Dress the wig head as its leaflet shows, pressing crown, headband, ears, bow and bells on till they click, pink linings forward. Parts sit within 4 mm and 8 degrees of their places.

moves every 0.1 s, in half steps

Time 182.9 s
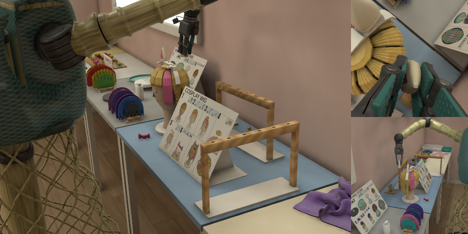C521 R507616761482596521572498570018e528536635

R440456398498544502500e486438396
R440470394498540502500
R444482400498534502500
R452492416498528502500e483468423
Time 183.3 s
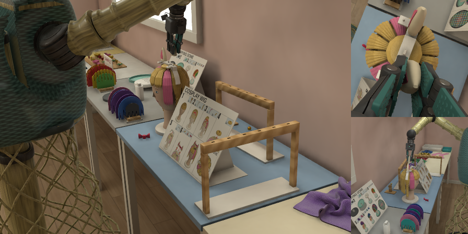C521 R495610740488596526589498546018e524523613

R471506444498518502500e492488451
R489518473498508502500
R501528492498502502500
R506532501
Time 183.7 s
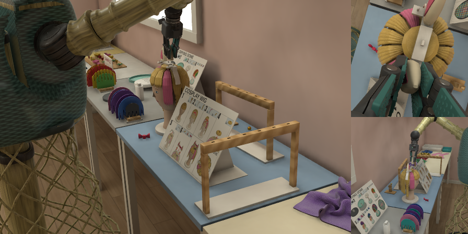C521 R493614734489596525591500541018e523522607

R504520502
hold
hold
hold
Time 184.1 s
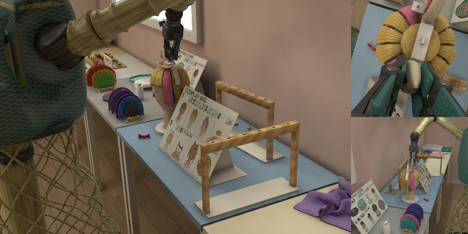C521 R493616734489596525591500541018e523523608

R505502505500500498500
R509506505498498498500
R509508505498498498500
R506508503
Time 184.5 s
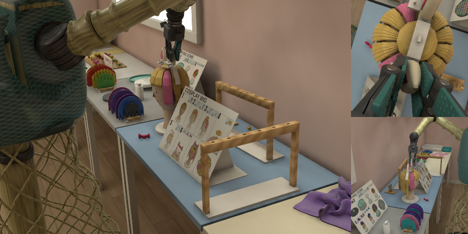C521 R495617735490596525591499541018e523523609

R502508502500500498500
R500510502
R498510500
R498508500
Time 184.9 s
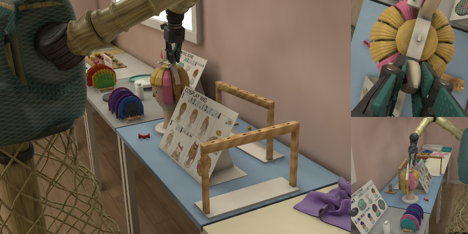C521 R495619735491596525591498541018e524524610

hold
hold
hold
R500508502e504510500
R500514502
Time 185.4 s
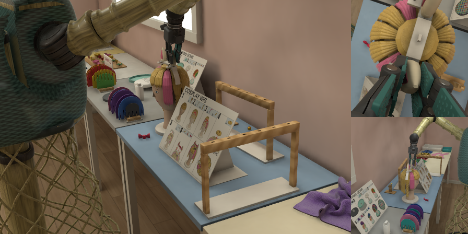C521 R495620735491596525591498541018e524524610

R500514500
R500516500
hold
hold
